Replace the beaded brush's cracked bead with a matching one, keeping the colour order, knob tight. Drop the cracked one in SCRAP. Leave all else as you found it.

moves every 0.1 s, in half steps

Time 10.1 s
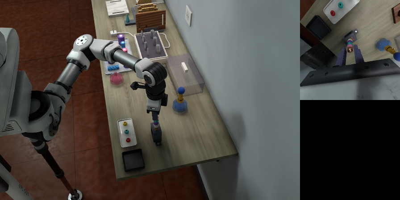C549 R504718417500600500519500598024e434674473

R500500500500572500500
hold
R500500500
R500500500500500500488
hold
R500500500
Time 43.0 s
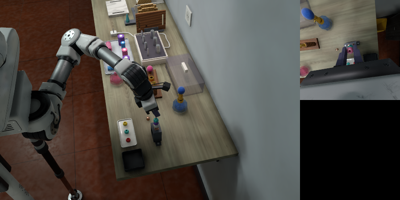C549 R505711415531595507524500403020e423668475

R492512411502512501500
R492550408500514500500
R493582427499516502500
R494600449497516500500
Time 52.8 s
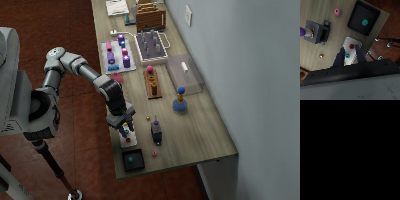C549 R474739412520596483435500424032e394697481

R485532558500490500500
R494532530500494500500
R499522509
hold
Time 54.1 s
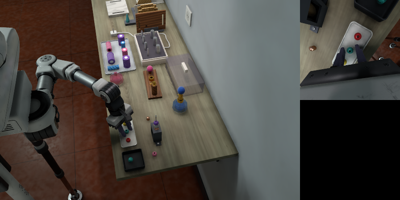C549 R472753420521596484439500420032e383704479

hold
R500498500500500500483
hold
hold
hold
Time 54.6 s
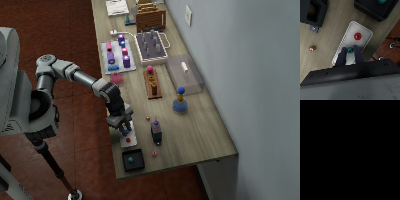C549 R471753420521596484439500420020e383704479

hold
hold
R500500500500500500493
R500500500500500500504
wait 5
R502488501500496500500
R503470500500490500500
R504444501500482500500
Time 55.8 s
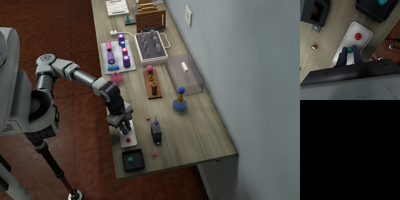C549 R472750420521596485442500419019e384703479

R506424499500474500500
R507410500500468497500e519452504
R510404500500466497500
R514406500498464499500
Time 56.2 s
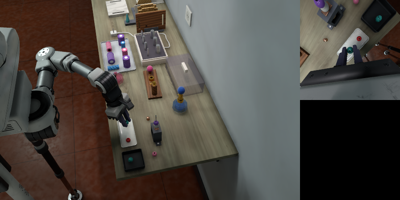C549 R473733421525596490460501408019e387693480

R523412499498464499500
R532424496498464499500
R542434496500464497500
R553446494501464498500
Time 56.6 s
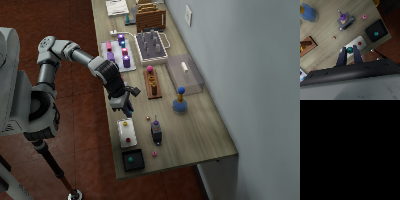C549 R479717420528596496485500401019e395679480

R562454492500464497500
R573466491500464497500
R579478490500466497500
R581494489500468497500
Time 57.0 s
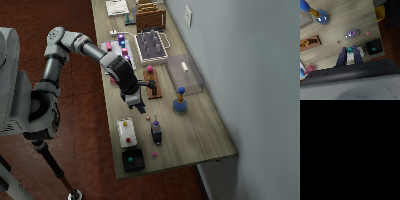C549 R493709418528596503510500400019e410666477

R576506490500472497500
R553514494501480498500
R527518497
R507516500
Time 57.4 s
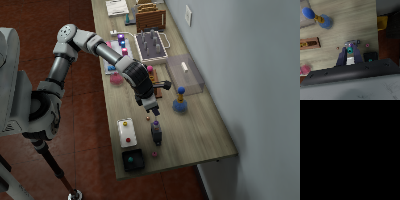C549 R505711417528596508524501403019e421662474

R500512500498500499500
hold
R500504500
hold
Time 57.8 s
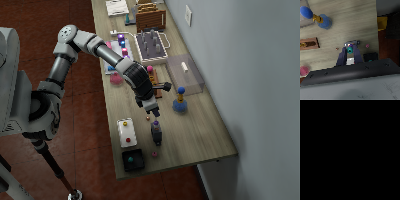C549 R505713417529596507524500403019e421663474

hold
hold
R497506500
R497514500
R500522500
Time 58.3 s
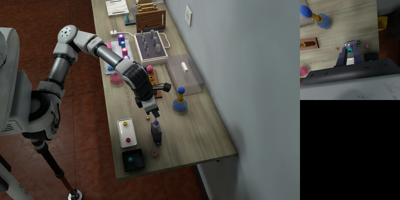C549 R504714417529596507524500403019e421664474

R500528500
R500536500
R500542500
R500540500
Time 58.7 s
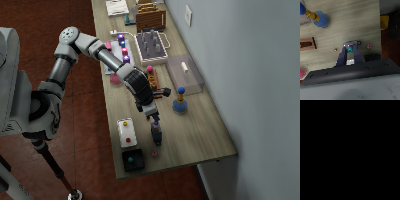C549 R504721417529596507524500403019e421667475

R500532500
R500518500
R500508500
hold
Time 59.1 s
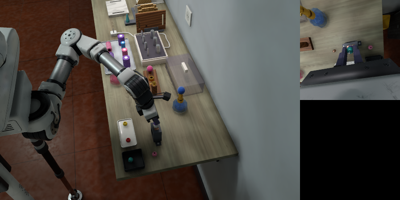C549 R504726417529596507524500403019e422669476

hold
R500500500500500500517
hold
hold
hold
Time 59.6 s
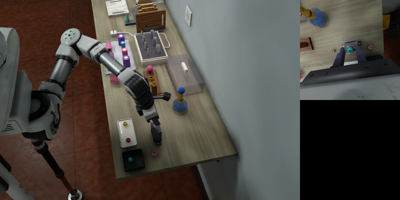C549 R504726417529596507524500403036e422669476

hold
hold
R500484500
R500466500
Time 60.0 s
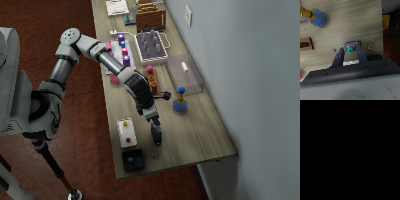C549 R504725417529596507524500403036e422668476

R500450500
R500440497e499480494
R498436489e504478491
R497442473500504500500
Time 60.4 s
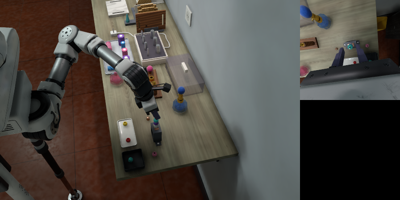C549 R504712416529595507524500403036e421664474

R495474442500508500500
R493512414500512500500
R492552411501516498500
R493578427501518498500
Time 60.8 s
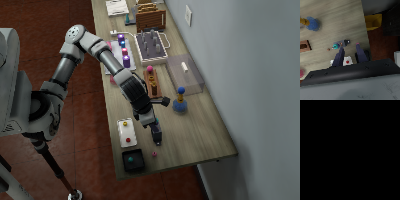C549 R503716400530595505515500401036e430661471

R494596449498516499500
R497604466498516499500
R498604482498514499500
R500596490501512498500
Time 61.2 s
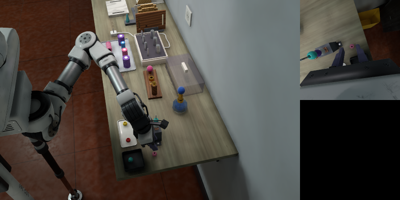C549 R502735394531595502506500400036e437669470

R501574496
R500550497500504500500
R500524500
R499508502
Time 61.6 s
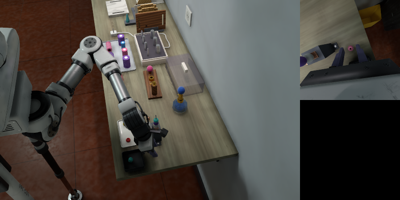C549 R502746393531595501502500400036e440674471

hold
hold
R500516500
R500530500
R500538500
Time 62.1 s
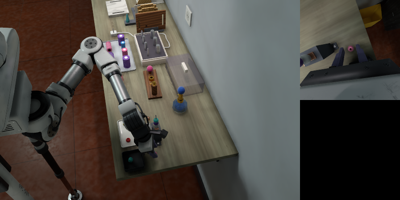C549 R502749393531595501502500400036e440676471

R500532500
R500520500
hold
hold
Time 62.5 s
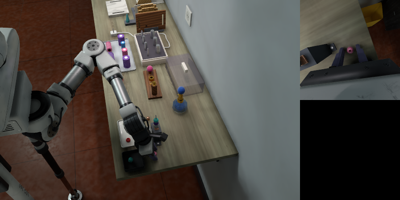C549 R502754393531595501502500400036e441678471

R500500500500500500479
hold
hold
hold
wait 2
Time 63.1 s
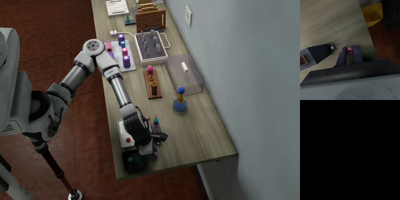C549 R502754393531595501502500400020e441678471

hold
hold
R500500500500500500493
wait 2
R500484500500498500500
R499466502500496500500
R500438503500494500500
R499416504500492500500
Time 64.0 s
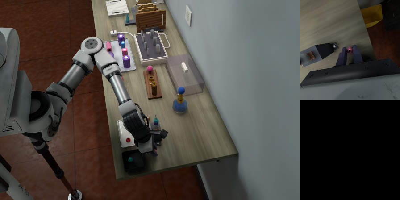C549 R502747393531595501504500400020e440675471

R501398506500490500500
R501392508500490500500
R503390517500488500500
R502394531500488500500
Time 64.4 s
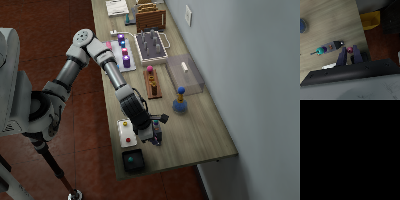C549 R502728395531595503511500401020e435664470

R504406552500486500500e455474508
R506424571500486500500
R508456585500486500500
R509484587501488498500
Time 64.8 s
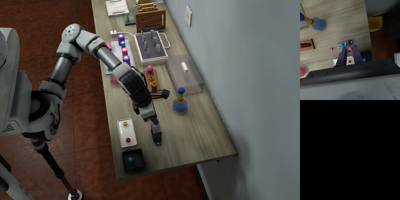C549 R504710408531595506521500402020e425661472

R508508562
R504520530
R501518508
R500512503
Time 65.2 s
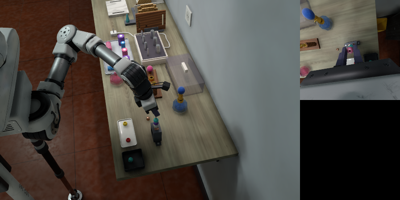C549 R505712417531595508524500403020e420664474

R500506500
hold
R501502498
hold
R500500500
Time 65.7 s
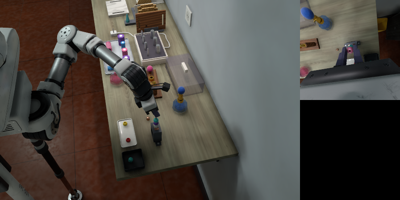C549 R505713417531595508524500403020e420664474

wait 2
R500508500
R498516499
R498522499
R500526500
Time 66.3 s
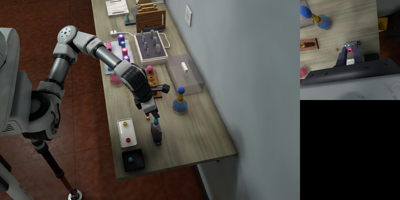C549 R504715417531595508524500403020e420665475

R500532500
R500530500
R500520500
hold
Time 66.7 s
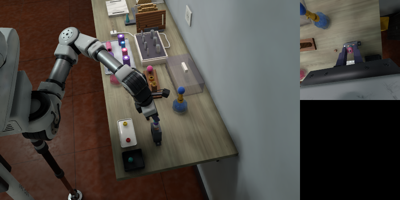C549 R504721417531595508524500403020e421667475

hold
hold
R500500500500498500516
hold
hold
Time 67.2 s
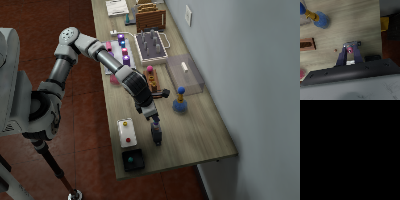C549 R504721417531595508525500403020e421667475

hold
hold
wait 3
R500484500
R500468500
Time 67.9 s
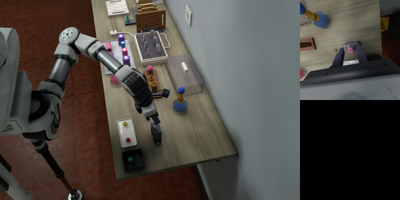C549 R504721417531595508525500403036e421667475

R499450502
R498444506499496502500
R493452524497486505500
R485472541494474505500
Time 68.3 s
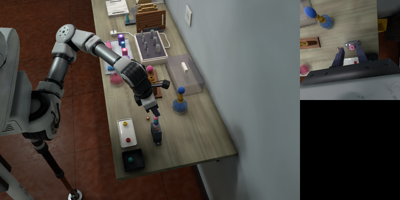C549 R504710419530595508528499404036e419662474

R480494552493466507500
R481506550493462507500
R484516547493462507500
R485522541493462507500
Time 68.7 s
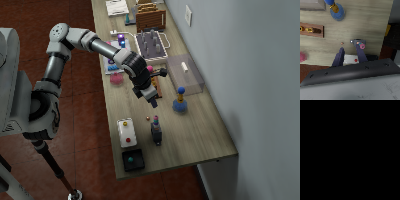C549 R500711429523597510552496414036e412662475

R486528537493464507500
R487532532493464507500
R487536528493464507500e493514507
R488540523493462507500
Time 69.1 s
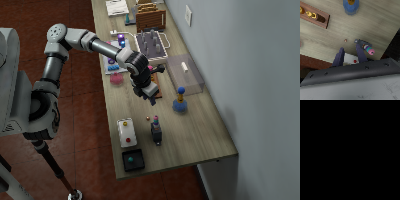C549 R497717436515598509572495431036e410663476

R492544519493462507500
R494548515493464507500
R495550511493464507500
R493554510491464506500
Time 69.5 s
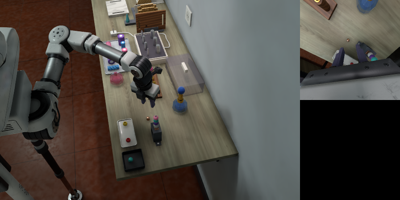C549 R496727439508599507588496452036e410666477

R495556507491462506500
R497560505493462507500
R498560503493464507500
R496558502494466505500
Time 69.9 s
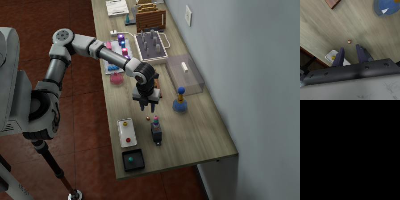C549 R495739440502600502597499477036e412671478

R497546500495474504500
R498534499498486503500
R500520500
R500512500
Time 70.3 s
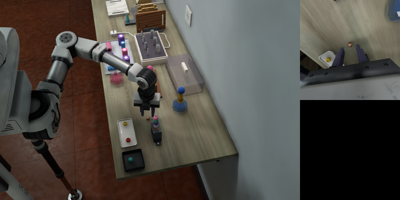C549 R494746440499600500599501490036e413674479

R500506500
hold
hold
hold
R500514500
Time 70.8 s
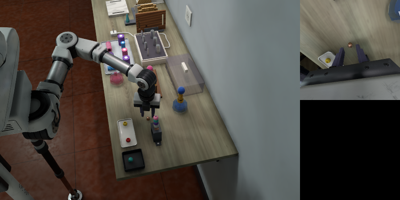C549 R494747440500600500599500489036e413675479

R502528501
R502538501
R502532501
R498520499
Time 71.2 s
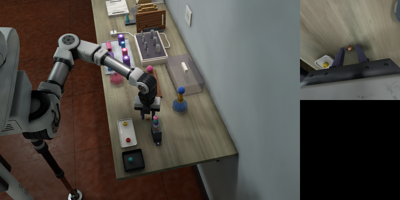C549 R495753440499600500599501489036e414678479

hold
R500502500
R500500500500498500476
R500500500
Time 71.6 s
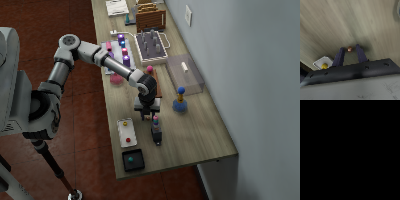C549 R495754440500600500599500490036e414678479

hold
hold
hold
hold
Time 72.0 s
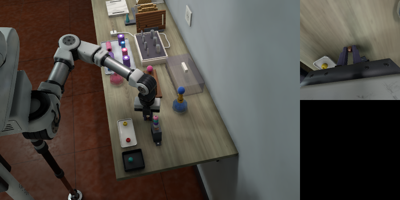C549 R495754440500600500600500490015e414678479

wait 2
R500484500500498500495
R501464498500494500500
R501434498500486500500e490474497
R501412496500480500500
